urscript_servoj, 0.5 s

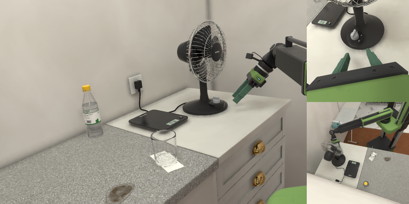R joints 10 302 43 -87 -87, 902 32 55, 16 66 -73, 97 -24 0, 56. Torso joints 642. Camera -302 375 462, 95 2 -30, -2 -99 -12
servoj([0.1677, 0.302, 0.7499, -1.5211, -1.5127])
rq_move(125)
set_torso([0.642])

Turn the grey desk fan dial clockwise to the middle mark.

servoj([0.0964, 0.305, 0.7540, -1.4640, -1.4679])
rq_move(139)
